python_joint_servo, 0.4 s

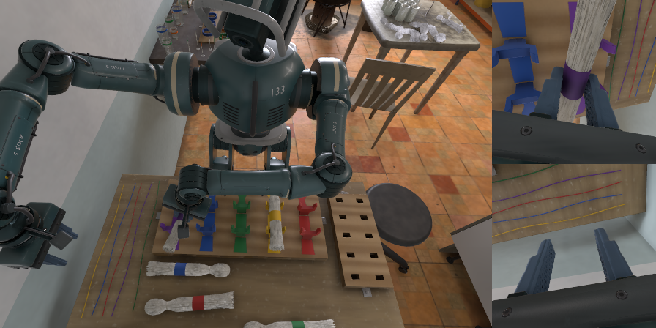R joints -42 137 30 72 -51 82 -82, 515 -406 221, -1 0 -100, 100 1 -1, 46. L joints 91 -7 -87 79 -87 77 73, 389 -188 121, -3 -29 -96, -22 -93 29, 25. Torso joints 401. Base. Camera 650 -20 771, -56 0 -83, -3 100 2
right.servo_j([-0.732, 2.391, 0.523, 1.265, -0.896, 1.434, -1.431])
right.gripper.move(0.046)
left.servo_j([1.582, -0.127, -1.514, 1.374, -1.520, 1.336, 1.273])
left.gripper.move(0.025)
torso.move(0.401)
base.move(0.000, 0.000, 0.000)

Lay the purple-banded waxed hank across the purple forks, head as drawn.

right.servo_j([-0.732, 2.392, 0.524, 1.264, -0.896, 1.434, -1.431])
left.servo_j([1.529, -0.239, -1.581, 1.357, -1.620, 1.223, 1.597])
left.gripper.move(0.000)
